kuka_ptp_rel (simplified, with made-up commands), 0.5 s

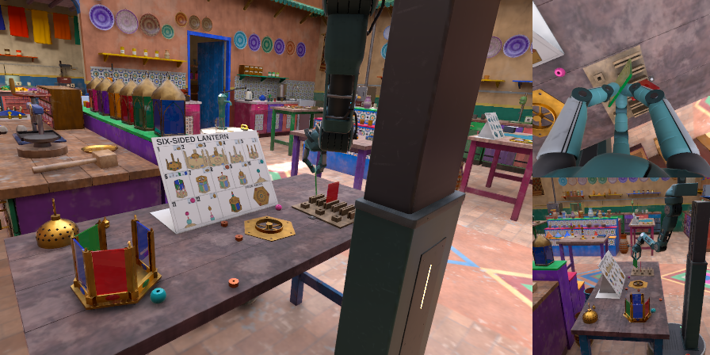R joints 57 18 89 39 -96 86, 385 -340 157, 13 -22 -97, -76 -64 4, 1, tips 0 -12 152, 6 4 152, -6 3 151. Torso joints 799. Base. Camera -350 598 466, 70 -65 -29, -66 -75 6

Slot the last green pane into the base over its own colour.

PTP_REL {A1 -4.02, A2 -6.31, A3 9.27, A4 -1.26, A5 -4.82, A6 -14.97}
GRIP(0.2)
